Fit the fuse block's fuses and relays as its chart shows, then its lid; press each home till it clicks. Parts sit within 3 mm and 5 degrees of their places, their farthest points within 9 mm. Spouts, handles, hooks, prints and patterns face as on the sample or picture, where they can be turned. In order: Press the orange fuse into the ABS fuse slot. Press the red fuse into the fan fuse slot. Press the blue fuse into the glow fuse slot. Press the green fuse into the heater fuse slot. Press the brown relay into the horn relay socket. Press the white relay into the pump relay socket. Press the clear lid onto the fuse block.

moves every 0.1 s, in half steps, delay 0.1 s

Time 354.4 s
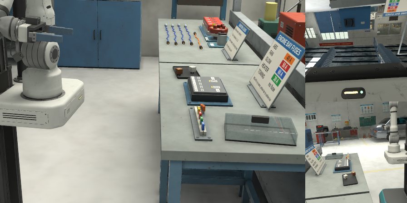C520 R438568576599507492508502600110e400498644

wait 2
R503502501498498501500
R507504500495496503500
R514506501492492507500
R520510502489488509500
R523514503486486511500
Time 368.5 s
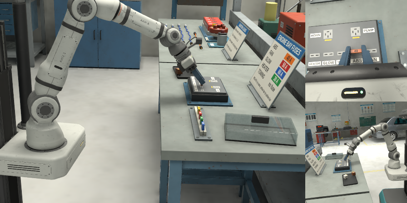C520 R556636684561579499499500400026e437557656

R500522500500500504500
R500526500
R500530500
R500530500499500505500
R500532500
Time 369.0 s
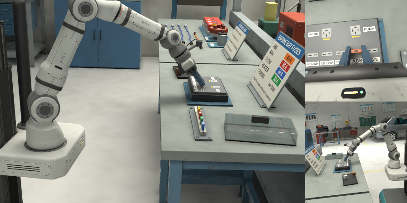C520 R556638684561579499499500400026e438558656

R500534500500500507500
hold
hold
R500524500499502505500
R500514500499502503500
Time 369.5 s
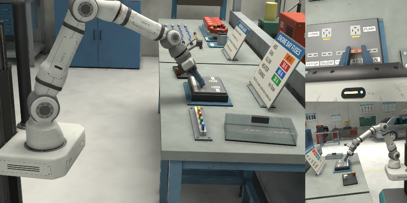C520 R556638684561579499499500400026e438558656

R500504500
R499498498500500500500
R499496498
hold
hold
R499496498500500500510
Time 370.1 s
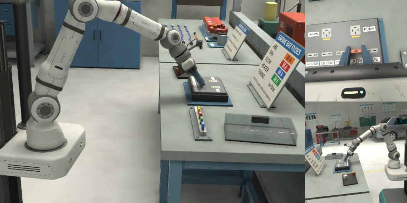C520 R556638684561580499499500400026e438558656

R499496498500500500505
hold
R500496500
hold
hold
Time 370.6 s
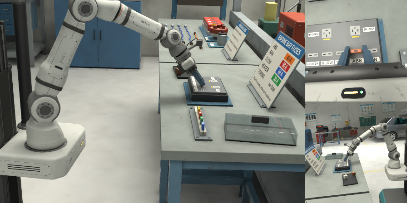C520 R556637684561580499499500400031e438558656

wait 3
R498492501
R498484501
R500474500
R500470496
R497472472
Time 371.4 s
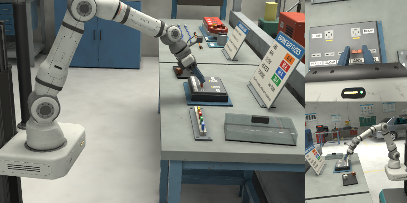C520 R556633684561579499499500400031e436557656

R493478441500500500506
R491490415
R488500402
R489508397
R488510395
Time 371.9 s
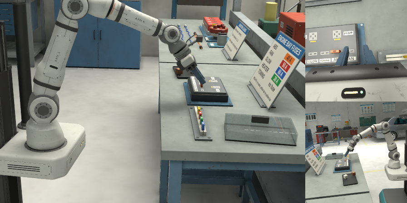C520 R554631662561580500499500400037e430554648

R488510395
R488510395
R489510397
R488510395
R488510395499500498500
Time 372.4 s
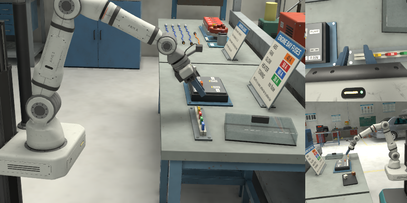C520 R550633633561580500499500400037e428553641

R490510401
R490510417
R492510437
R496512458
R497514476
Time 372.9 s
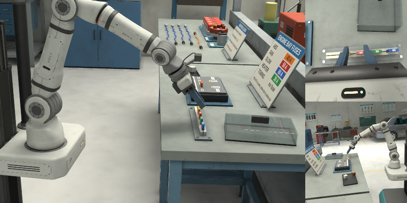C520 R548636613561579500499500400037e429554636

R498510489
hold
hold
R500510500498500501500
R499520498
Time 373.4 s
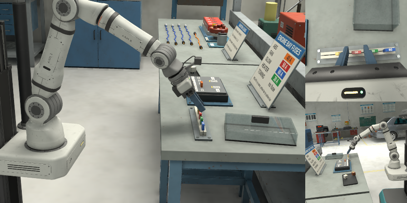C520 R548638611561579499499500400037e429554635

R500528500
R500526500
R500522500
R500516500
R500508500
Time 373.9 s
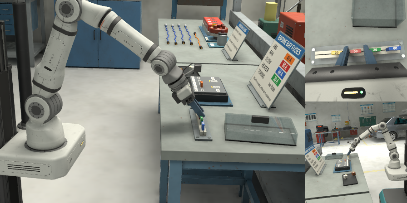C520 R548645611561579499499499400037e432555634

hold
hold
R500498500500500500463
hold
hold
hold
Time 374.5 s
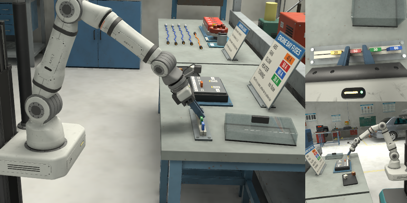C520 R548645611561579499499499400027e432555634

hold
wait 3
R498494501
R498488501
R500476500
R501466502
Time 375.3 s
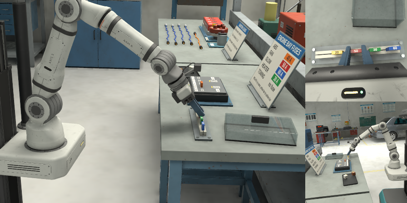C520 R548642611561579499499499400026e431555635

R501458513
R502454531
R507460559
R511472580
R514484592
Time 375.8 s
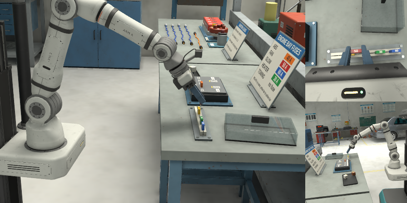C520 R550632623561580499499499400026e427553639

R511492596
R512496598
R512498598
R514498597
R513496595
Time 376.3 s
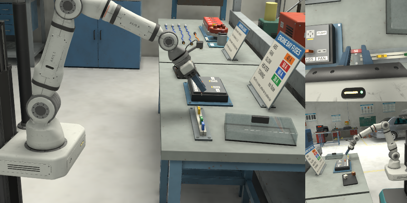C520 R553630649561579499499499400026e429554645

R512498593
R512500589
R509504574
R507508554
R505512535
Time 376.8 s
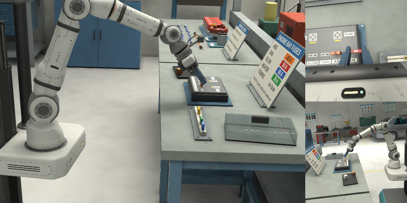C520 R556631671561579499499499400026e433555651

R502512520
hold
R498502501
hold
hold
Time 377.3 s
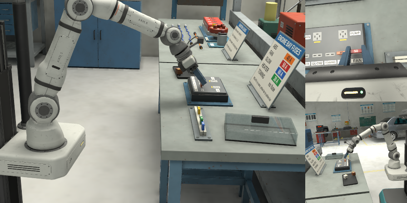C520 R556633673561579499499499400026e434556652

R502508499501500502500
R502514499
R502514499
R500508500
R500508500
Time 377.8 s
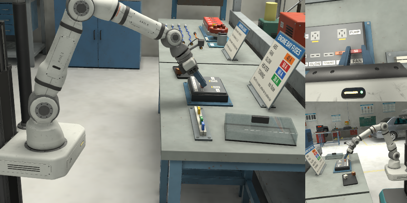C520 R557636673560580499499500400026e436556652

R500510500
hold
hold
hold
R499510498
R499518498
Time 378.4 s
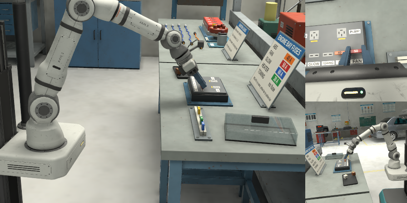C520 R557637673561579500500500400026e436556652

R500522500499500503500
R500526500499500505500
R500530500
R499530498499500505500
R499534498500500507500
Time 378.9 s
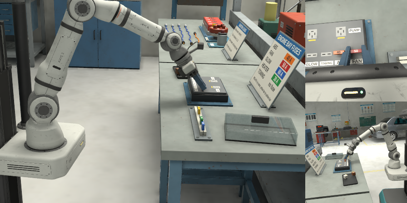C520 R557639673561579499500499400026e437557653

R499536498
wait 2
R499526498501500506500
R499516498500500504500
R499506498501500502500
R499498498
hold
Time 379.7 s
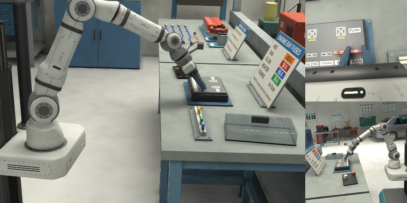C520 R557639673561579499500499400026e436557653

hold
R499496498500500500510
R499496498500500500505
hold
hold
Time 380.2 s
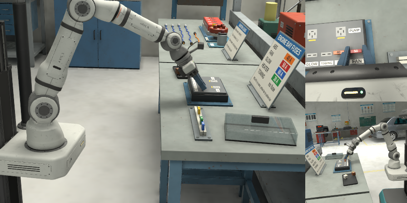C520 R556638673560580500500500400036e436557652

hold
hold
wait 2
R500492500
R500484500
R498476501
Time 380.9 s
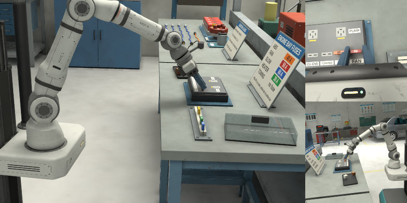C520 R557636673560580500500500400031e436556652

R498470497
R497470472
R494476440500500500506
R492490416
R490500401
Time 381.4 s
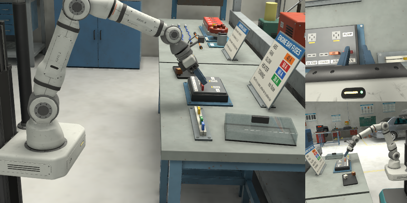C520 R555630662560580500500500400037e432555648

R490506394
R491506391499502498500
R490506394
R490508394
R490508394500500500500
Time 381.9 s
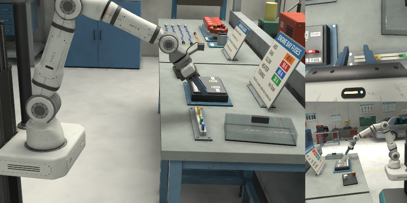C520 R552632633561579499499500400037e429554641

R490508394
R490508394499500498500
R492508393
R490508394
R490508398
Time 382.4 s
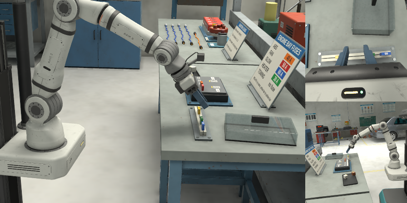C520 R550634604562579500499500400037e430555633

R491510415
R495510433
R495510456
R496512474
R498506489
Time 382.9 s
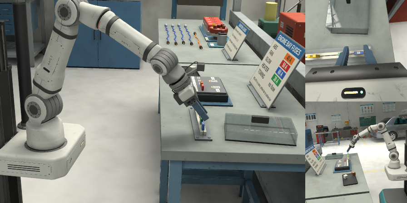C520 R548637588562579500499500400037e433557627

R501502497
hold
hold
R498510501
R498522501
R500528500
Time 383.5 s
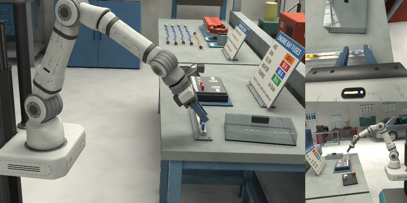C520 R548639588562579499499500400037e434557626

R500528500
R500522500
R500514500
R498506501
hold
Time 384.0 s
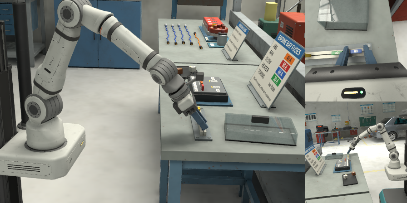C520 R548645588562579500499500400037e436558626

hold
R500500500500500500463
hold
hold
hold
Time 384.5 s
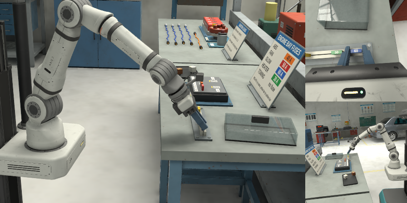C520 R548645588562579499499500400027e436558626

hold
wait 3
R500494500
R500486500
R500476500
R498466501
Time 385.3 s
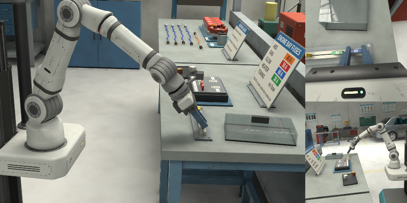C520 R548642588561579499499500400026e435557626

R500450507
R501440521
R504444549
R506454576
R506472595
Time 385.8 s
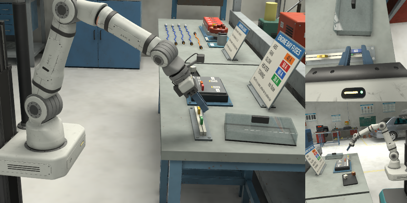C520 R548628598562579499499500400026e429554632

R507488601
R508498603502498499500
R506502604
R505500602
R506498604
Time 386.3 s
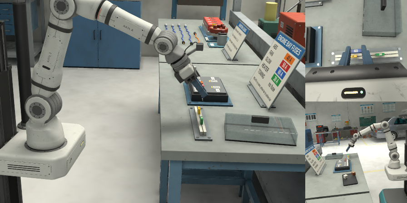C520 R550627625562579500500500400026e426553639

R508500603
R508500603
R507500601
R507500601
R507500601
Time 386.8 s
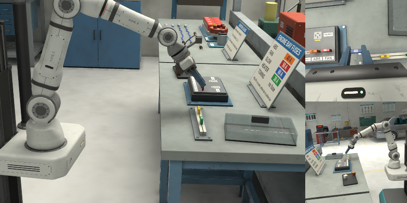C520 R553627653562579500500500400026e427553646

R506500604
R506498604
R508500603
R508500603
R507500601
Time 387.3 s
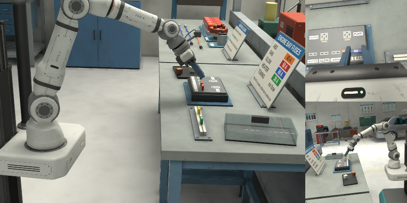C520 R555627681562579500500500400026e432555654

R507500601
R506506595
R504516577
R504524553
R503526528
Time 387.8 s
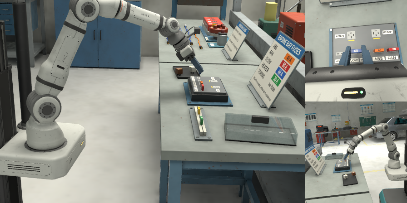C520 R556630703562578500500500400026e439559663

R501522513
hold
R500502500
R499500498500502500500
hold
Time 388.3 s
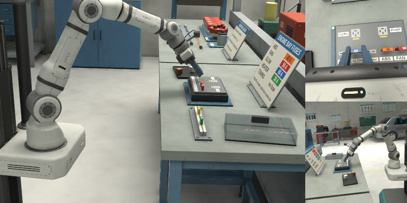C520 R556633705562578500499500400026e440560664

hold
R502506499
R502512499
R502512499
R499508498
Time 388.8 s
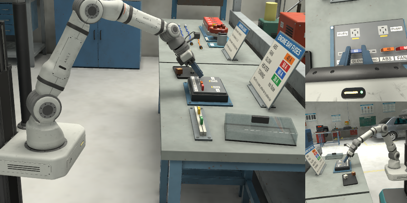C520 R557635705562578499499500400026e441561665

R499508498
R500510500
R500508500499500503500
hold
hold
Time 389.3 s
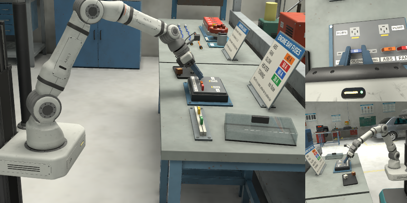C520 R557637705562579499499500400026e441561665

R500510500
R500516500499502503500
R500522500
R500526500499500503500
R500526500500500504500
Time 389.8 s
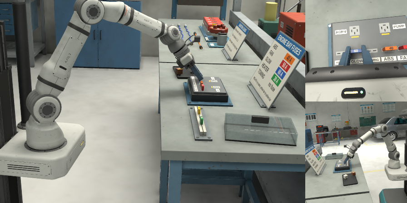C520 R557639705562579499499500400026e442561665

R500530500
R500534500500500507500
R500536500
hold
R500534500
R500526500499500505500
R499516498500500504500
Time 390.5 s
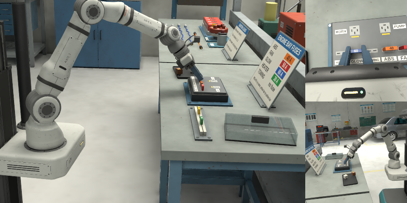C520 R557639705562579499499500400026e442561665

R499506498499500503500
R499498498500502500500
hold
R499496498
hold
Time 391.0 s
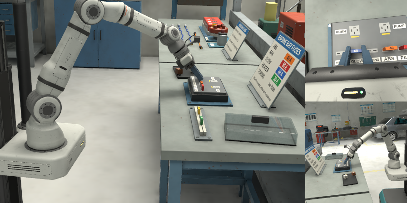C520 R557639705562579499499500400026e442561665

R499496498500500500500
hold
hold
R499496498500500500510
R499496498500500500505
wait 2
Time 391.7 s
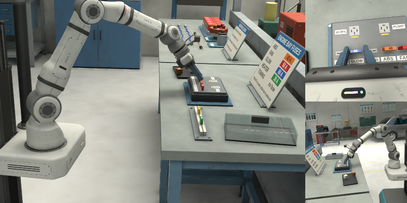C520 R557638705562579499499500400031e442561665

hold
hold
R500494500
R500484500
R498474501
R500470496
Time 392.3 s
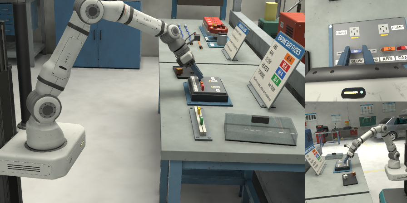C520 R557635705562579499499500400031e441561665

R498470473
R495474445500500500506
R493486418
R493498404
R492504397
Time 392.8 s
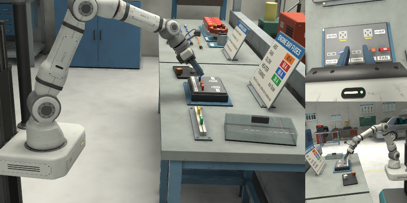C520 R555630689562579499499500400037e435557657

R491504396
R491506396
R492506397
R492506397
R491506396
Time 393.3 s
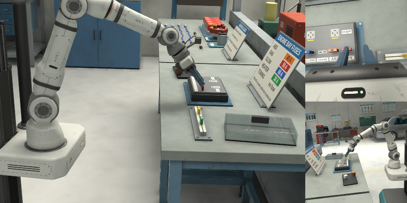C520 R553632660561579500499500400037e429554648

R493506395
R492506397
R492506397
R492504397
R493506395
